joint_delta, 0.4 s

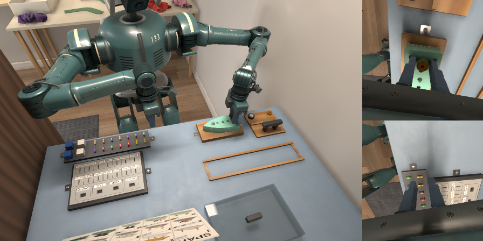R joints 97 24 -86 113 -81 94 -1, 359 -42 152, -1 -1 -100, 100 0 -1, 23. L joints 85 70 -88 117 87 -89 125, 394 304 73, 1 0 -100, 98 -22 1, 27. Torso joints 373. Base. Camera 893 -123 743, -63 24 -74, 35 94 0

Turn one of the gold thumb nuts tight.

L500500500500500500499486 B500500500
